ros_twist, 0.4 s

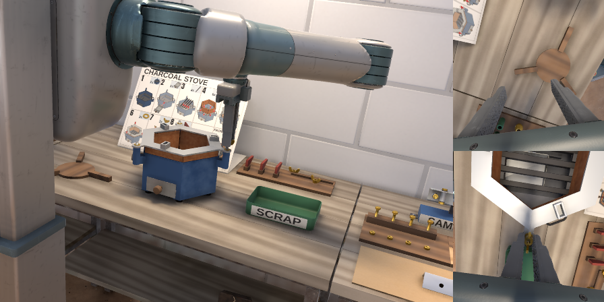R 473 -223 176, 0 0 -100, 100 -1 0, 15. L 453 260 187, 0 0 -100, -87 -50 0, 82. Base. Camera -647 -620 589, 88 31 -35, 37 -92 11

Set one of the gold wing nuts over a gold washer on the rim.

right_twist: {linear: {x: 0.000, y: 0.000, z: -0.012}, angular: {x: -0.01, y: 0.01, z: -0.75}}
right_gripper: {position: 0.000}
left_twist: {linear: {x: 0.000, y: 0.000, z: 0.000}, angular: {x: 0.00, y: 0.00, z: 0.00}}
left_gripper: {position: 0.082}
cmd_vel: {linear: {x: 0.000, y: 0.000}, angular: {z: 0.000}}
